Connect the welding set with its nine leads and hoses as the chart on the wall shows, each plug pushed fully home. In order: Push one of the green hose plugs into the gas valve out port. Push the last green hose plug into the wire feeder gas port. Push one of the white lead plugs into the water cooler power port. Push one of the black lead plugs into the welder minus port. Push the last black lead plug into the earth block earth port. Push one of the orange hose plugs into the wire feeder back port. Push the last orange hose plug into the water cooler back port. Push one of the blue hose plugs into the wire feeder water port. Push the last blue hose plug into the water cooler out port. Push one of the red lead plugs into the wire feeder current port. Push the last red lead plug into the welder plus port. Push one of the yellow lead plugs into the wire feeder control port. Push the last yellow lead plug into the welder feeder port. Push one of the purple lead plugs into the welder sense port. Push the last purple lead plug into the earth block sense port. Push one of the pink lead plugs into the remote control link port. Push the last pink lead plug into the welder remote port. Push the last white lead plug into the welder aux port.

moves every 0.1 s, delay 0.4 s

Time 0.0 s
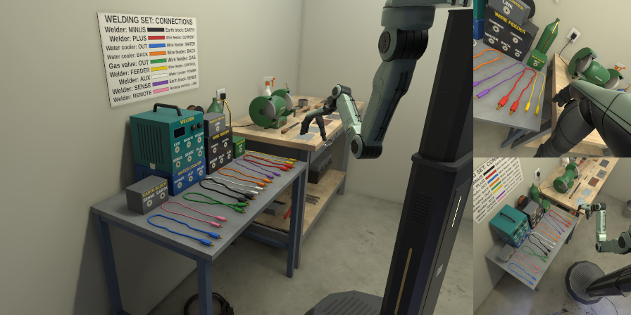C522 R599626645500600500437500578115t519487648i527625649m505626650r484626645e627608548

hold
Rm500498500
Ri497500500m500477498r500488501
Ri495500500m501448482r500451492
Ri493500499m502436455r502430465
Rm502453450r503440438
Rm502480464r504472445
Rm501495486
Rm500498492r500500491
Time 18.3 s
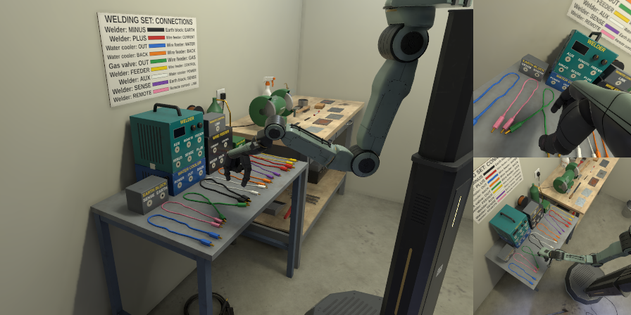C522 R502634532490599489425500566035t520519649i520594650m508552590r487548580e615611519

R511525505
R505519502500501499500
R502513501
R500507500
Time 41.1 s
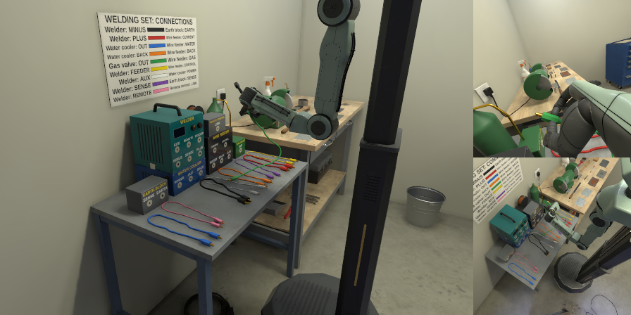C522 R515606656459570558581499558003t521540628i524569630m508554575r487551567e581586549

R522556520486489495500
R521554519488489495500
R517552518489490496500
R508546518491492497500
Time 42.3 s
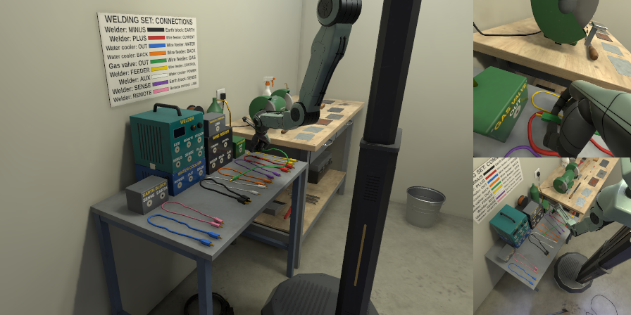C522 R523664679462592505559520578003t521540628i524569630m508554575r487551567e568580577

R500500500
hold
hold
hold
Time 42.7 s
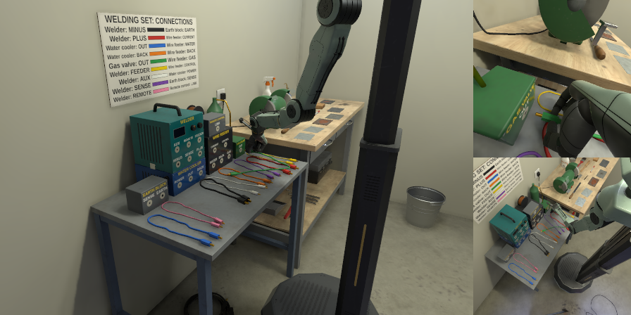C522 R521665681462592505559520578003t521540628i524569630m508554575r487551567e566579580

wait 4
R498500499500501500500
R496500498499502499500
R494500499499502499500
R493500501500502499500
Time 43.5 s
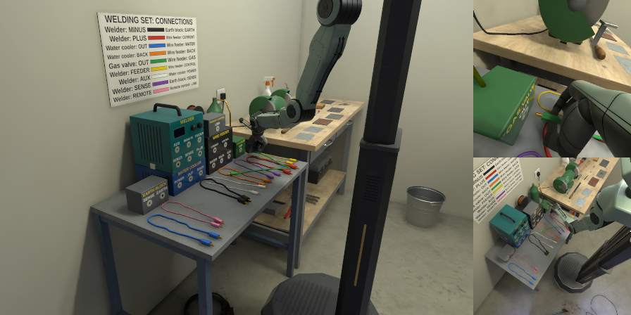C522 R521665681462592505559520578003t521540628i524569630m508554575r487551567e566579580

R493500502
R493500503
R495500503
R496500502
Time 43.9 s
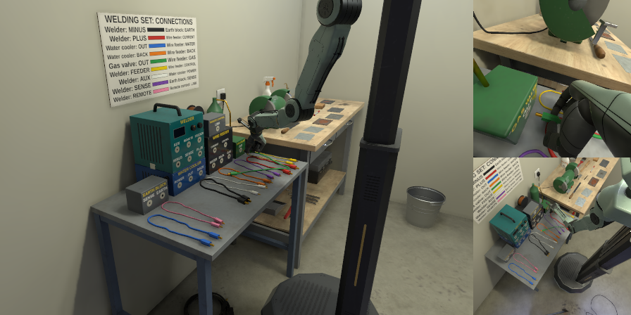C522 R518665681463593506562520576003t521540628i524569630m508554575r487551567e564578581

R498500501
hold
hold
hold
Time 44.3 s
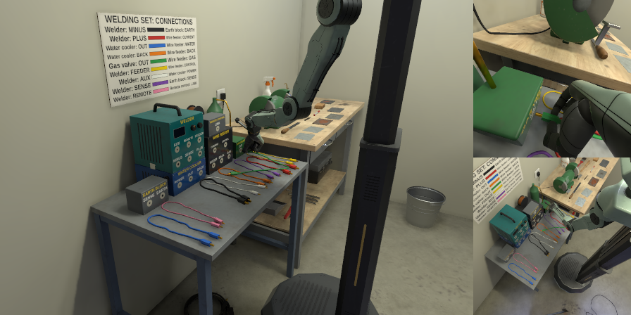C522 R516665682463593506562520576003t521540628i524569630m508554575r487551567e562576583

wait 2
R500499500
R500499500500499501500
R499499500
R498499501
R496499502
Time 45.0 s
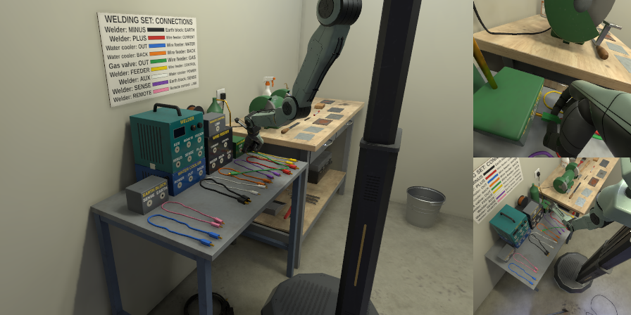C522 R516665682463593506562520576003t521540628i524569630m508554575r487551567e562576583

R496500502
R497500502
hold
hold
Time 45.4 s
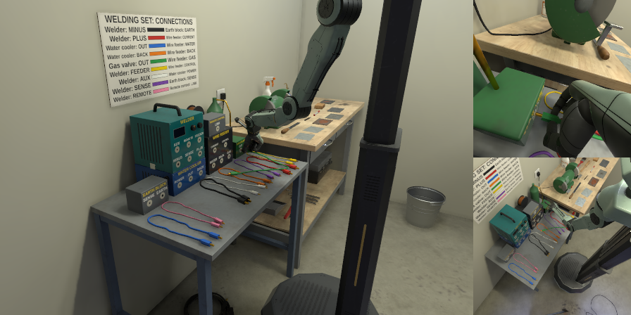C522 R515665682462592506561520576003t521540628i524569630m508554575r487551567e562576584

hold
hold
hold
hold
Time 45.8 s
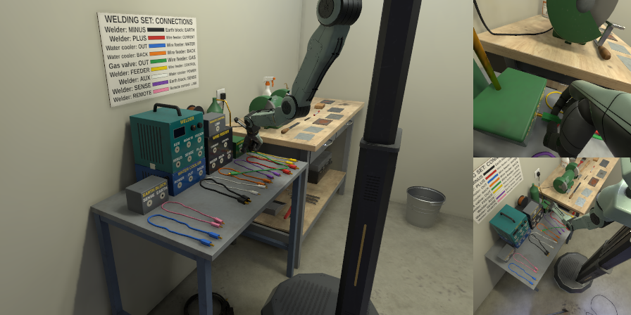C522 R515665683462592506561521576003t521540628i524569630m508554575r487551567e561576584

R499500500501500501500
R498500501502500503500
R496500502503501505500
R493499503503501504500
R490498503502500503500
R488497504
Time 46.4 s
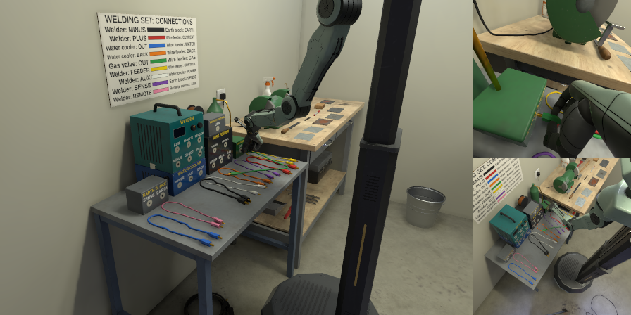C522 R514665683461592506561521576003t521540628i524569630m508554575r487551567e562576584

R488497503
R488497503
R488497502
R488497503
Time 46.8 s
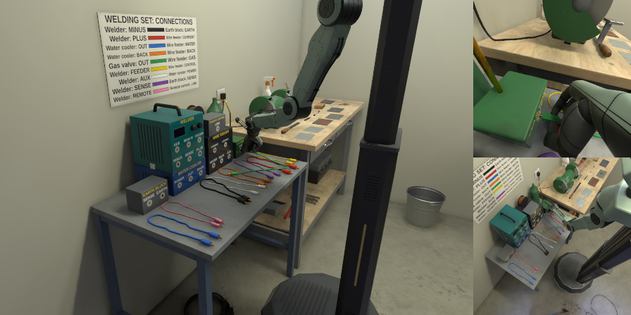C522 R513665683457590510561521576003t521540627i524569630m508554575r487551567e562576583

R489498504
R490498505
R492498505
R494499504
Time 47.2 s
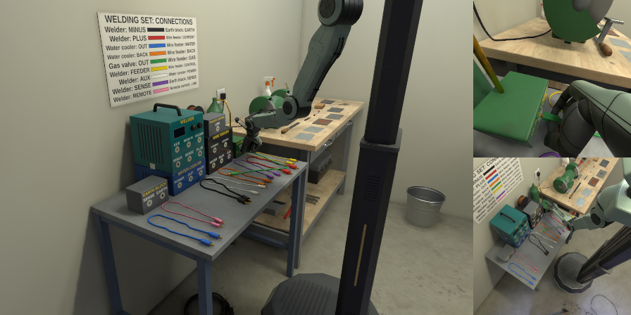C522 R512665683456589510561522576002t520541627i524570630m508554575r487551567e562576584

R497499503
hold
hold
hold
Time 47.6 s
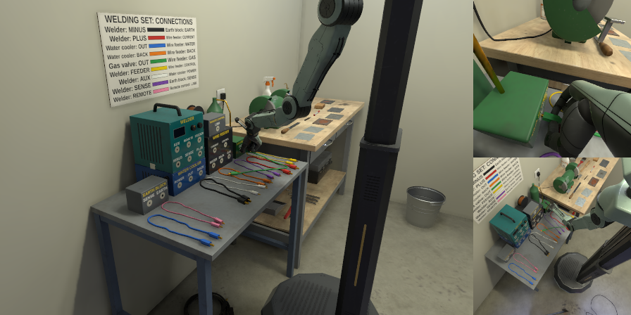C522 R512665684456589510561522576002t520541627i524570630m508554575r487551567e562576584

hold
hold
R496499502
hold
R497499501
